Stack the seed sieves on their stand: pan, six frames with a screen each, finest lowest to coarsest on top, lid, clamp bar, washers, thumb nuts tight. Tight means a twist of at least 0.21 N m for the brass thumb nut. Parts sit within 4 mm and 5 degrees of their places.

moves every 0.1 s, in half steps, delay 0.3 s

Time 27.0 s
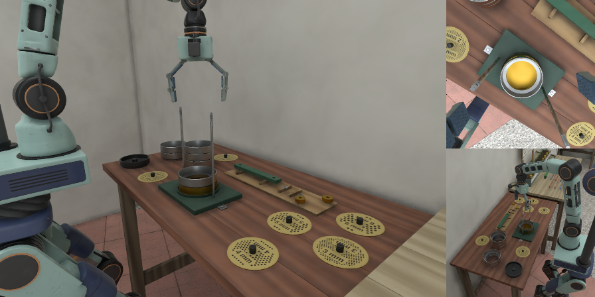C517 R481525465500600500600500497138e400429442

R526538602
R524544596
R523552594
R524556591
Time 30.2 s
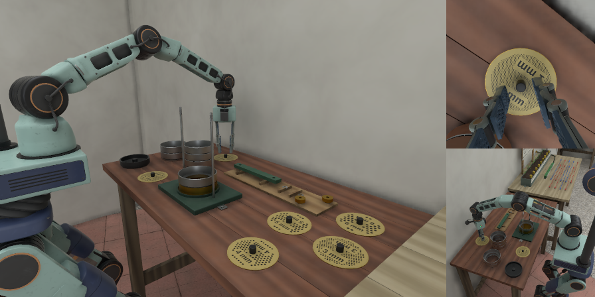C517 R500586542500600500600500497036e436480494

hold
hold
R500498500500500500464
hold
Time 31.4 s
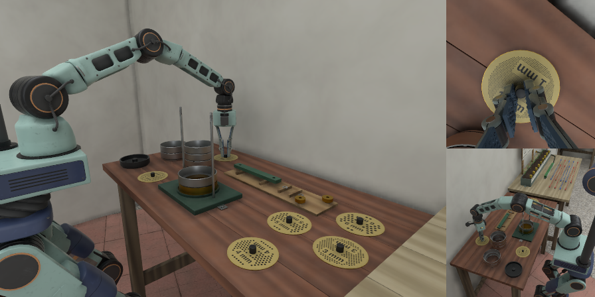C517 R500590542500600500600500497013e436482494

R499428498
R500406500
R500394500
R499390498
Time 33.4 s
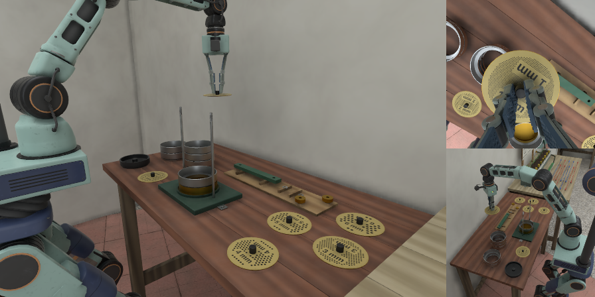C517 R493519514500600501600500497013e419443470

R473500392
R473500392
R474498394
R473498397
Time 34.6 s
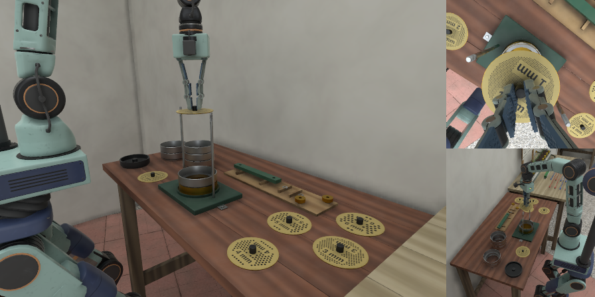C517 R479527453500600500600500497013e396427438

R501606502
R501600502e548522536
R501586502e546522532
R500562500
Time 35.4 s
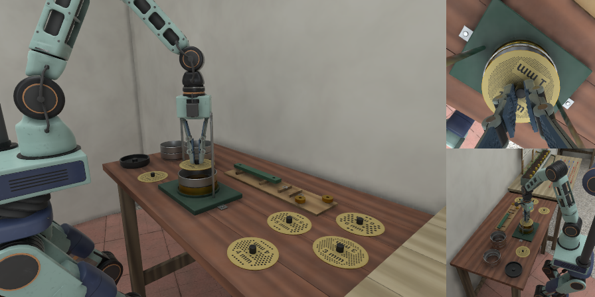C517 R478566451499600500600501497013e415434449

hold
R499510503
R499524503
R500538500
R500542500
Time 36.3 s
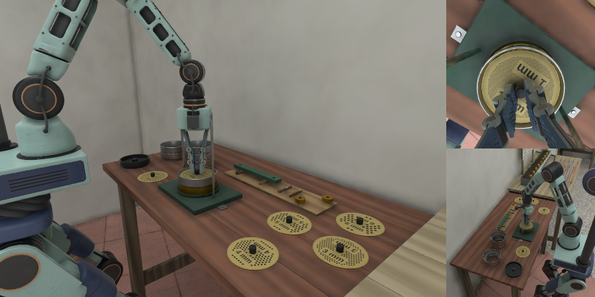C517 R478575452499600500600501497013e421438452

hold
R500500500500500500532
hold
hold
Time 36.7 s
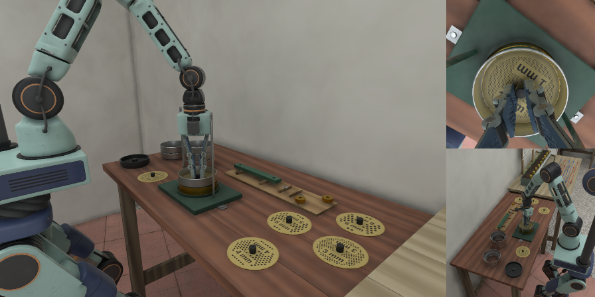C517 R478577452500600500600500497013e423439452

hold
hold
hold
R500498500
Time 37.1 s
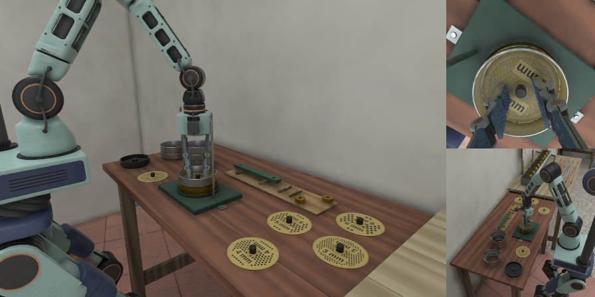C517 R478577452500600500600500497042e423439452

R500488500
R500472500
R500444500
R498420501
R499404498
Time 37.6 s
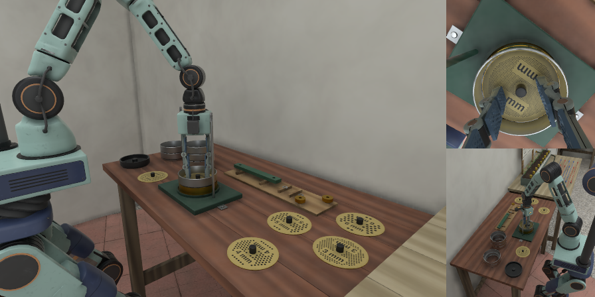C517 R478576452500600500600500497045e422438452

R499396498
R499392498
R500392500
R499398506
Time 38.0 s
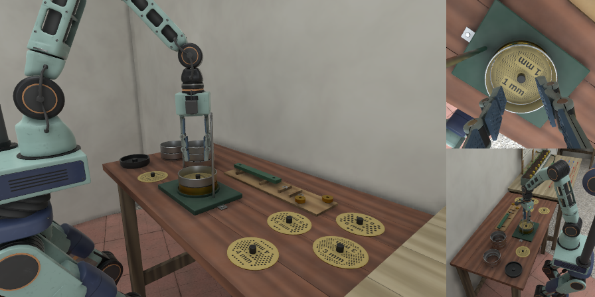C517 R478560452500600500600500497045e411433447

R497402511
R493416519
R489430531
R485448545
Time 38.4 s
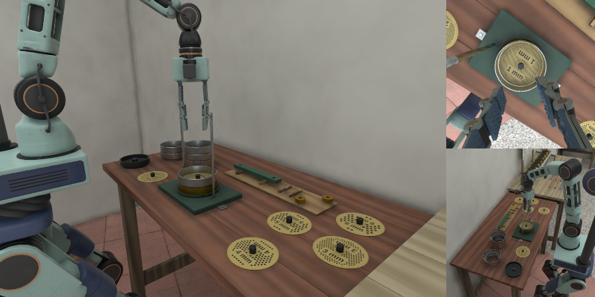C517 R478537452500600500600500497045e399428440

R481464557
R475480570
R471492582
R470504592
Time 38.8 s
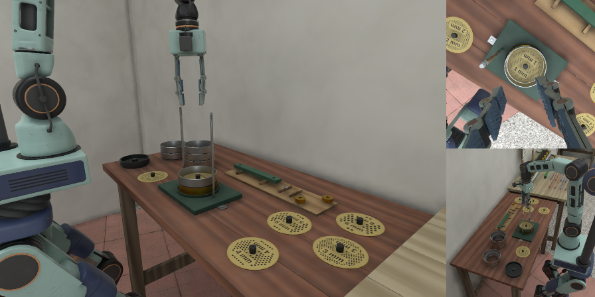C517 R476521459500600500600500497045e393427436

R467516598
R467526598
R464532598
R466538597
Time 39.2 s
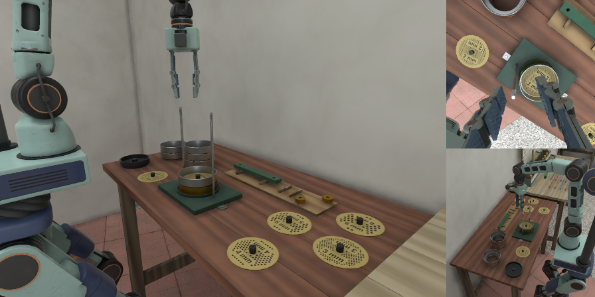C517 R469518476500600500600500497045e393427438

R468544593
R470550592e513514551
R470554587e512516556
R469558586
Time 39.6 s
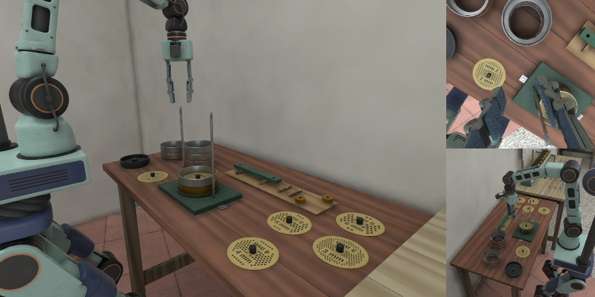C517 R461525497500600499600500497045e396428446

R470560587
R471558586
R471560586
R470560585
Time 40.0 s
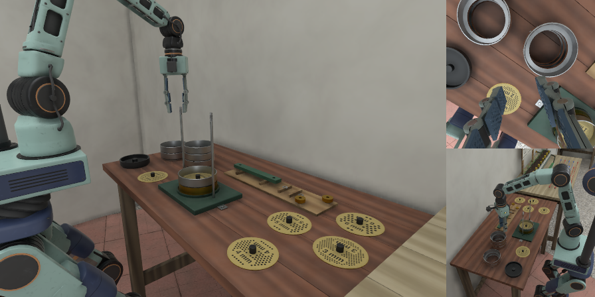C517 R454537517500600499600500497045e399432459

R471560582
R478564563
R486566542
R494552520
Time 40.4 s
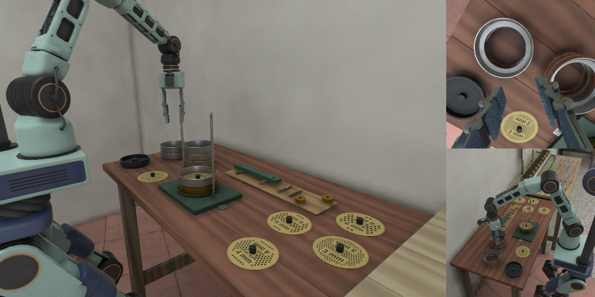C517 R447551536500600499600500497045e402439473

R498536508
R500516500
hold
hold
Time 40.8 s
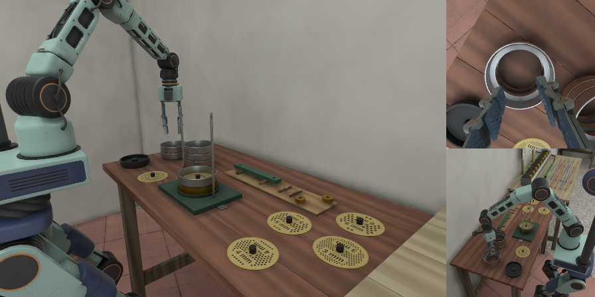C517 R443564546500600499600500497045e404446484

hold
R500506500500500500540
R500512500500500500540
R500516500500500500540
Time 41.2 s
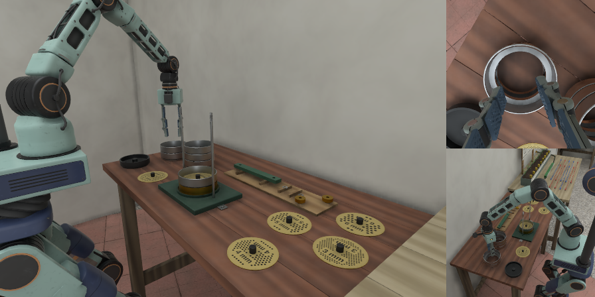C517 R443566546500600500600500497045e404447484

R500516500500500500540
R499518498500500500540
R499518498500500500540
R500516500502500499540
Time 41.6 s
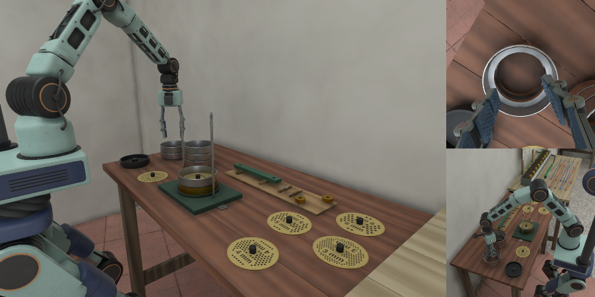C517 R443568546500600500600500497068e405448485

R500514500500500500528
R500516500
R501516502
R500516500
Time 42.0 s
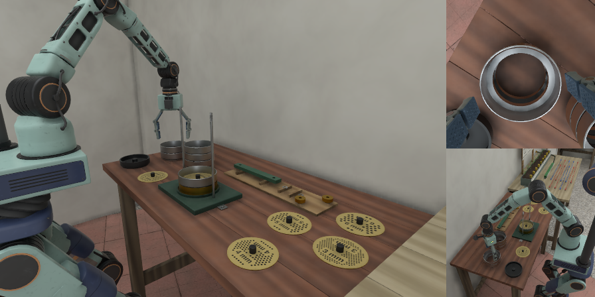C517 R443572546500600500600500497124e406449486

R500516500
R500522500
R500526500
R502526499
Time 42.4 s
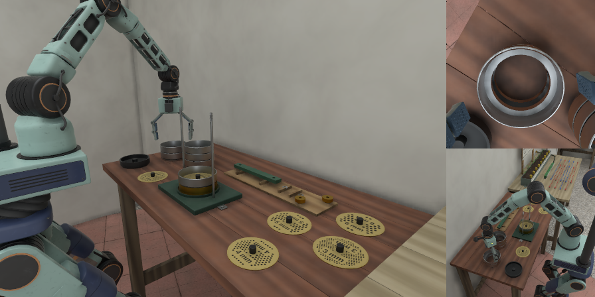C517 R443576546500600500600500497138e406451488

R500520500
R500512500
hold
hold
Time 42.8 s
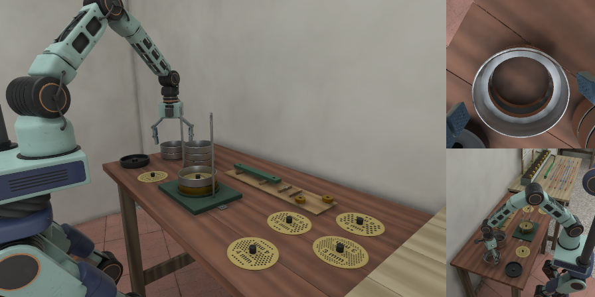C517 R443581546500600499600500497138e408453490

hold
R500498500500500500460
R500500500500500500460
R500500500500500500460
R500500500500500500460
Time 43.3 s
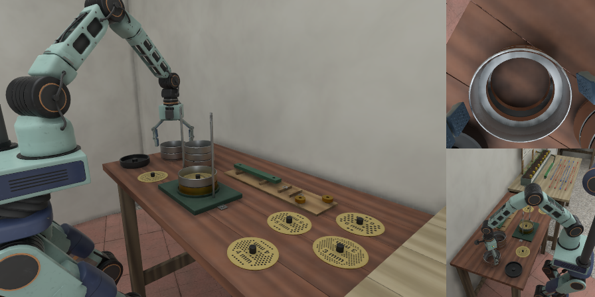C517 R443582546500600500600500497138e408454490

R500500500502500499460
R500500500500500500490
R500494500500500500490
R500482500500500500490
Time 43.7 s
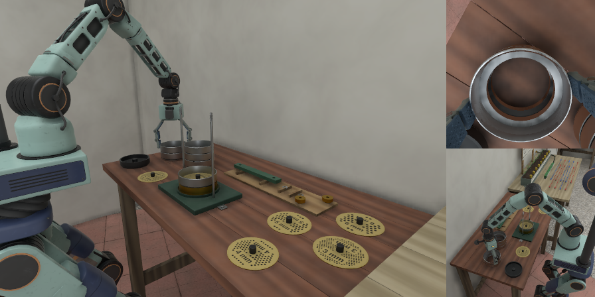C517 R443582546500600500600500497119e408453490

R501462497e485482488
R503438493
R508420479
R514410458
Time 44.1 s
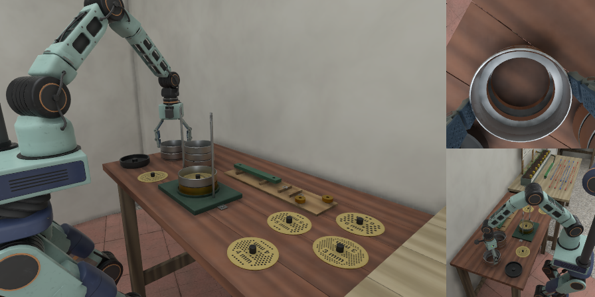C517 R443581546500600500600500497119e408453489

R519410443
R523412439
R524410436
R522412437
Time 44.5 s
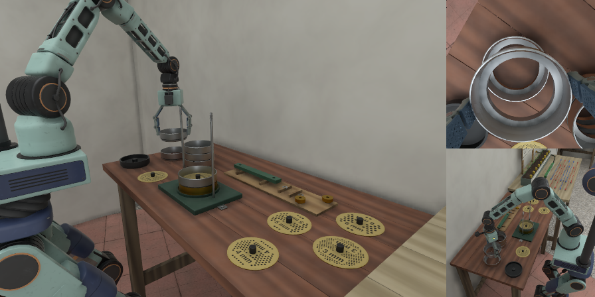C517 R445564541500600500600500497119e404444480

R522412437
R524412436
R523416434
R523422431
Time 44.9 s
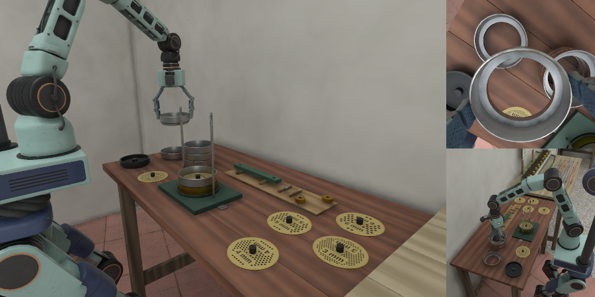C517 R450545528500600501600500497119e401435465

R526430428
R528440424
R529450418
R530458413
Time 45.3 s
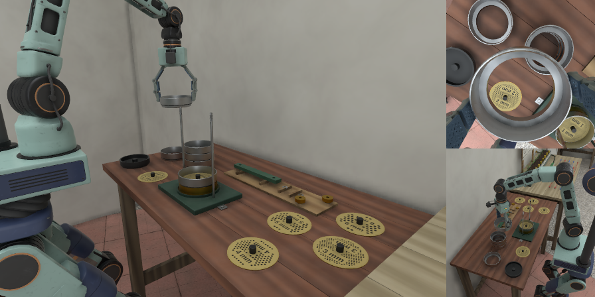C517 R455526513500600501600500497119e396430452

R533466406
R533476406
R534486403
R536494400
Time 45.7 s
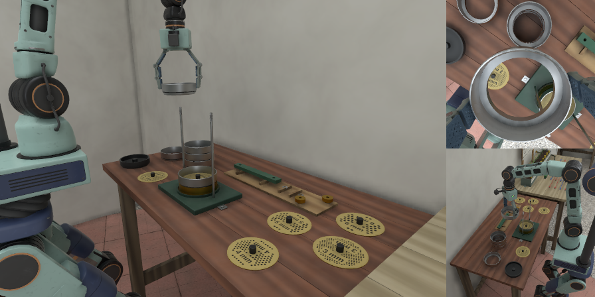C517 R462514495500600501600500497119e393427442

R536500400
R536504402
R528514417
R522530437
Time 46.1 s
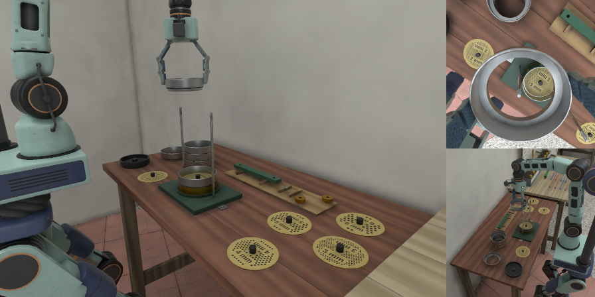C517 R470511474499600501600501497119e391427436

R516550457
R510572478
R505592490
R502604496
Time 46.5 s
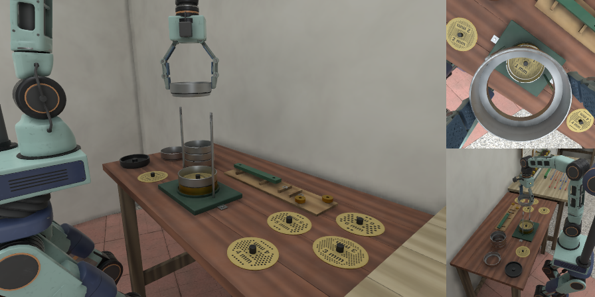C517 R477514455499600501600501497119e393427435

R500608500
R501606502
R501606502e548520539
R501598502
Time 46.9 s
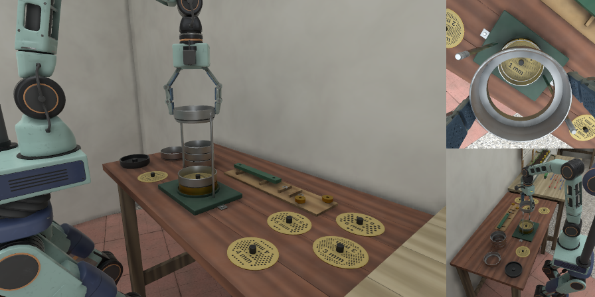C517 R478534452499600500600501497119e399428439

R498576501
R500550500
R500526500
hold
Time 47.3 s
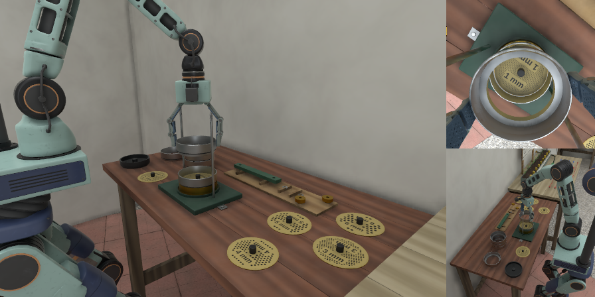C517 R479557452499600500600501497119e410432447

hold
R500498500
hold
R500506500
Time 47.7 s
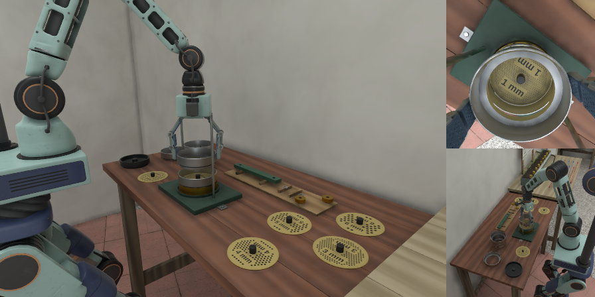C517 R478565452500600500600500497119e414434449

R500516500
R500528500
R500534500
R501530502
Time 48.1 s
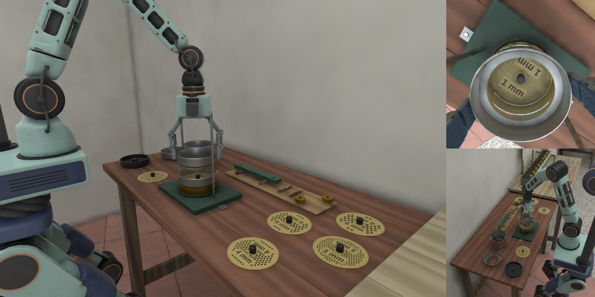C517 R478565452500600500600500497119e414434450

R500522500
R500514500
hold
R500502500
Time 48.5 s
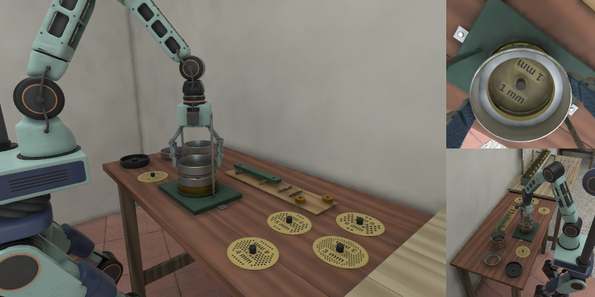C517 R479572452500600500600500497119e419437451

hold
hold
R500502500500500500519
hold
hold
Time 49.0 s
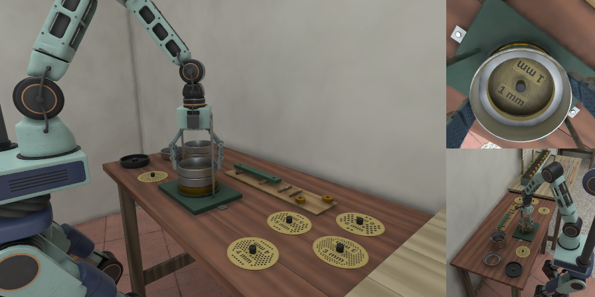C517 R478573452500600500600500497119e420437452

hold
hold
hold
Re498500508
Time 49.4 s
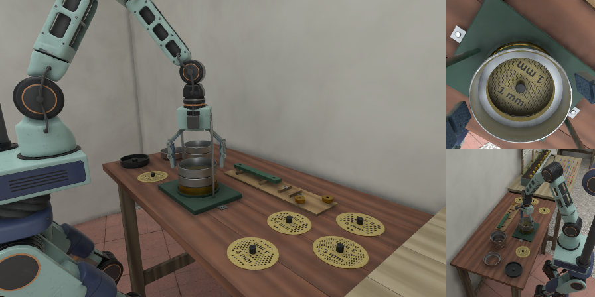C517 R478573452500600500600500497138e420437452

Re497504521
R498502501e496506528
Re495506529
R500498500e494506528
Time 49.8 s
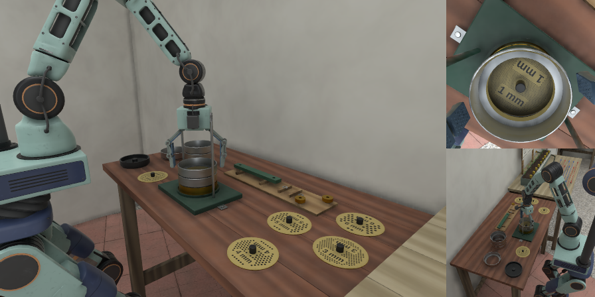C517 R479573451500600500600500497138e420437453

R500488500e489500516
R500474500e481492500
R500446500e464480484
R500420500e451472474
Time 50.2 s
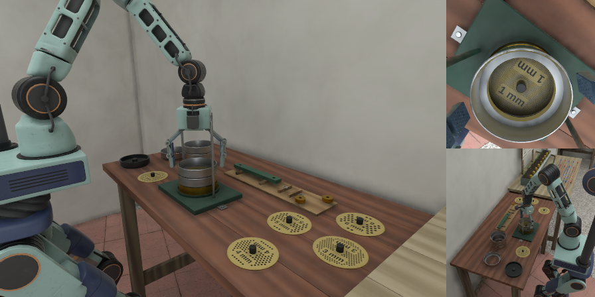C517 R478573452500600500600500497138e419439459

R499402498e443468465
R499394498
R497398502
R492408505
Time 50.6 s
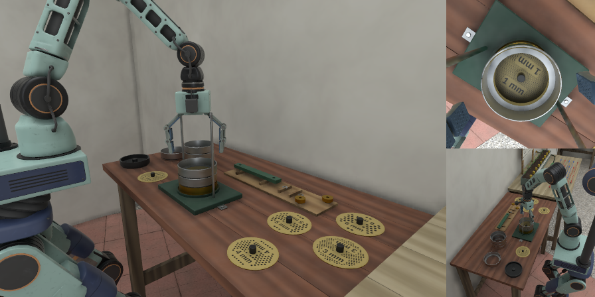C517 R478559452500600500600500497138e411435456

R482420513
R473430521
R463446532
R454458540
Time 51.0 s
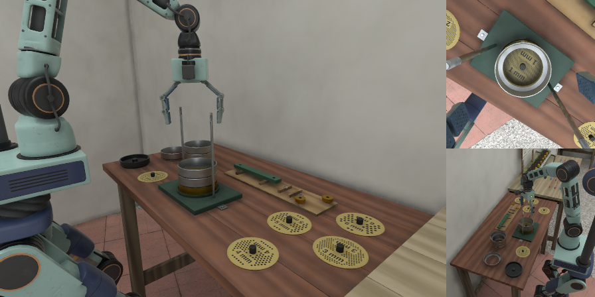C517 R477538453500600500600500497138e399429445

R444472547
R437484554
R427494560
R424500564
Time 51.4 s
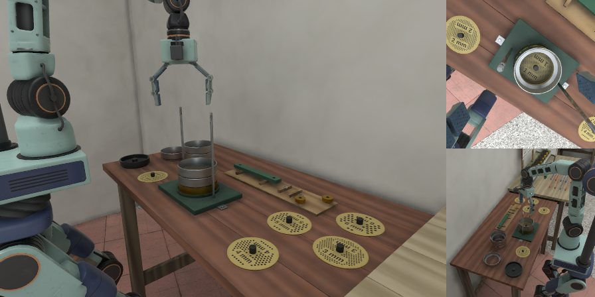C517 R468526460501600500600499497138e390427434

R426508563
R431518559
R442530550
R449538543
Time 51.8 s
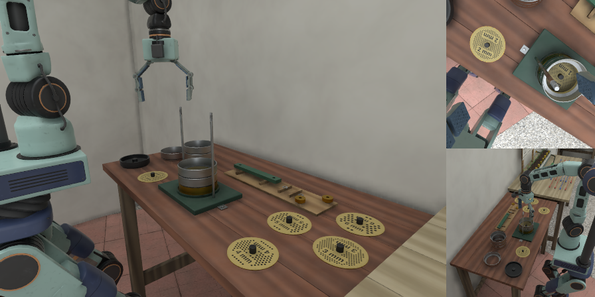C517 R452525473501600500600499497138e384426425

R457548536
R462560530
R473570524
R481578519
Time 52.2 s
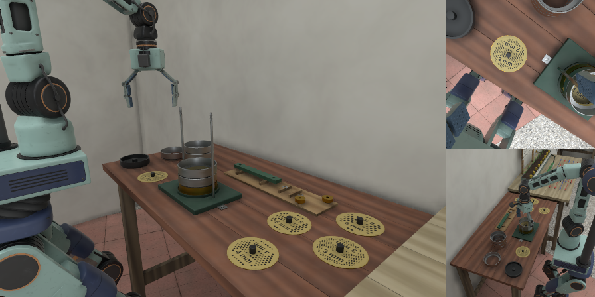C517 R439532484500600499600500497138e383426425

R489590512
R494598506
R498598501
R500590500
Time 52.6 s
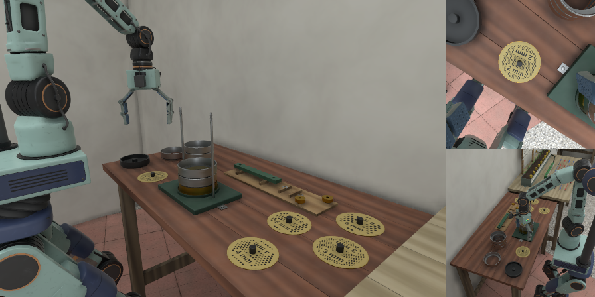C517 R433549488500600499600500497138e386426433

R500568500e520516563
R502540499e511512540
R500518500
hold
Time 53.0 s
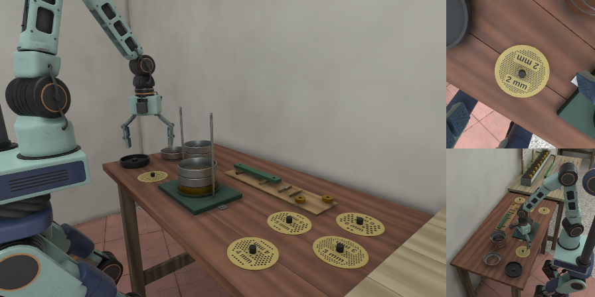C517 R433570488499600499600501497138e392429451

hold
hold
R502506499500500500460
R502514499500500500460
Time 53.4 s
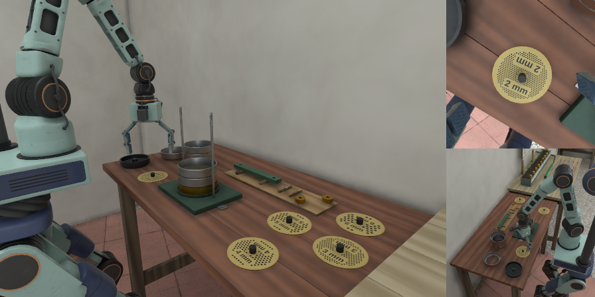C517 R433573489500600500600500497138e394431457

R502520499500500500460
R501520497500500500460
R501520497500500500460
R500520500500500500460
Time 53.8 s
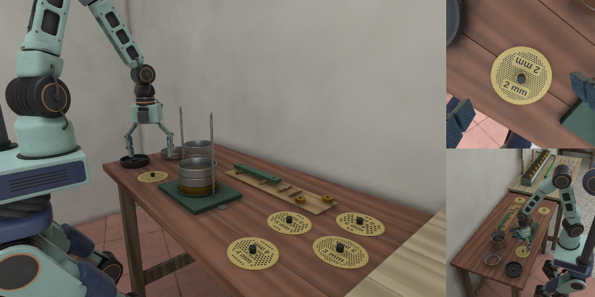C517 R433575488500600500600500497120e395431458

R501520502502500499460
R500522500502500499466
R500530500500500500500
R500538500
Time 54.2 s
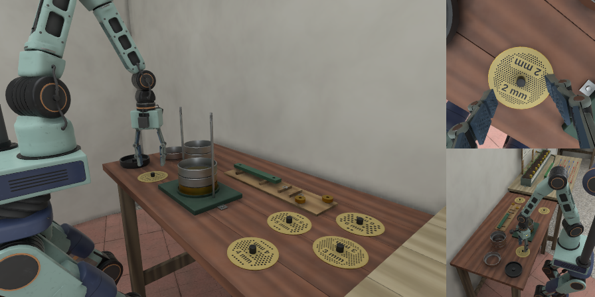C517 R433580488500600500600500497063e397433462

R501534502
R500524500
R500512500
hold
